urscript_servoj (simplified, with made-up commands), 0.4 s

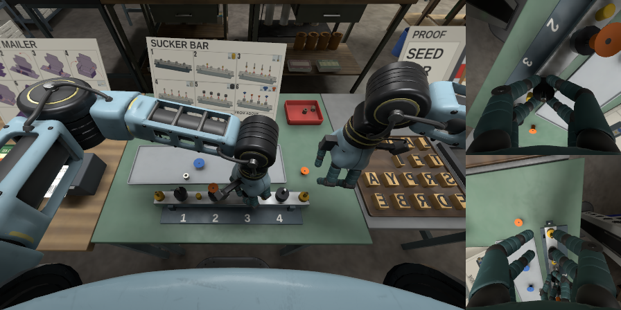R joints 87 72 -82 139 -87 95 74, 329 -223 164, 0 -1 -100, -99 12 0, 28, tips 19 -22 131, 19 22 131, -19 22 131, -19 -22 131. L joints 85 11 -96 113 -98 86 139, 310 -43 87, 1 -1 -100, 80 60 0, 7, tips 19 11 130, 19 -11 130, -19 -11 130, -19 12 130. Torso joints 734. Base. Head 0 57. Camera 123 -3 561, 54 0 -84, 0 -100 0
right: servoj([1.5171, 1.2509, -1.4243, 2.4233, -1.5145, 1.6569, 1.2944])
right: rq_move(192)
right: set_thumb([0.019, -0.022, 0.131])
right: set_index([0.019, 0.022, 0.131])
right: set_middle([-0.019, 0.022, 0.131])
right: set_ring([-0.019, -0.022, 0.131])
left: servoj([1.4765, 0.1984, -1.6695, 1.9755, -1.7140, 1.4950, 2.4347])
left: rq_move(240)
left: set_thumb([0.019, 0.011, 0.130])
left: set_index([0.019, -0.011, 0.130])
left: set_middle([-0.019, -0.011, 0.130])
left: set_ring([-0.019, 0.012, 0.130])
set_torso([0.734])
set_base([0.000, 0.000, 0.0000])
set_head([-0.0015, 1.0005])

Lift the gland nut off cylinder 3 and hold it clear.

right: servoj([1.5177, 1.2531, -1.4234, 2.4228, -1.5130, 1.6572, 1.2917])
right: set_thumb([0.019, -0.022, 0.132])
right: set_middle([-0.019, 0.022, 0.132])
left: servoj([1.4681, 0.1942, -1.6554, 1.9712, -1.7146, 1.5159, 2.8856])
left: rq_move(255)
left: set_thumb([0.019, 0.006, 0.127])
left: set_index([0.020, 0.000, 0.125])
left: set_middle([-0.018, 0.000, 0.125])
left: set_ring([-0.018, -0.001, 0.124])
set_base([0.000, 0.000, -0.0002])
set_head([-0.0039, 1.0001])
